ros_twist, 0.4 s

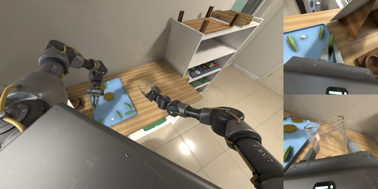R 575 215 145, 51 82 -26, 81 -37 45, 82. L 290 507 102, -69 -24 -69, -32 95 0, 15. Base. Head 26 53. Camera 115 34 721, 54 26 -80, 43 -90 0

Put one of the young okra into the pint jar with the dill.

right_twist: {linear: {x: 0.000, y: 0.000, z: 0.000}, angular: {x: 0.00, y: 0.00, z: 0.00}}
right_gripper: {position: 0.070}
left_twist: {linear: {x: 0.115, y: -0.053, z: 0.104}, angular: {x: 0.01, y: -0.31, z: -1.70}}
left_gripper: {position: 0.009}
cmd_vel: {linear: {x: 0.000, y: 0.000}, angular: {z: 0.000}}
head: {pan: 0.00, tilt: 0.00}
